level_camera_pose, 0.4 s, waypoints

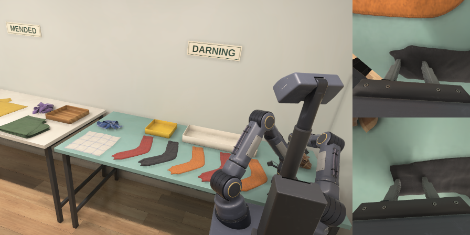R 804 842 1235, 0 100 0, -9 0 -100, 50. L 640 844 988, 0 100 0, 87 0 50, 50. Base. Camera 861, 3 40 92, 100 -8 0
R701711559500600500491500400050 L660711497500600500587500550050 B500500500

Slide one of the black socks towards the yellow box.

R701712559 L660712497
